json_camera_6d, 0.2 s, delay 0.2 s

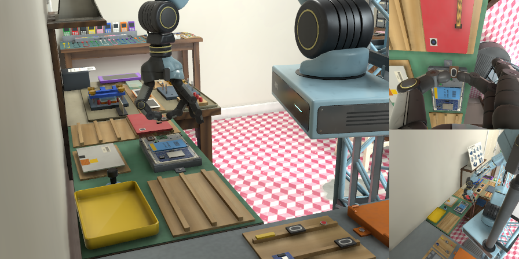R -84 -32 1240, 3 94 33, 96 -13 27, 12, tips 0 -19 159, 30 94 177, 0 16 161, -30 94 177. Base. Camera 442, -4 -94 -33
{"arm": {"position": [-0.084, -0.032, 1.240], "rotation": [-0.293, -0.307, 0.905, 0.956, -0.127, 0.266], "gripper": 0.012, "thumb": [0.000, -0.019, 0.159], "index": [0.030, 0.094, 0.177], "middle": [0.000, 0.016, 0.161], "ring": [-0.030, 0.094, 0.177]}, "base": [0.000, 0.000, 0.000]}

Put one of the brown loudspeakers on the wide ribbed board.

{"arm": {"position": [-0.137, -0.056, 1.315], "rotation": [-0.292, -0.308, 0.905, 0.956, -0.127, 0.266], "gripper": 0.000, "thumb": [0.000, -0.013, 0.155], "index": [0.030, 0.094, 0.177], "middle": [0.000, 0.003, 0.154], "ring": [-0.030, 0.094, 0.177]}, "base": [0.000, 0.000, 0.000]}
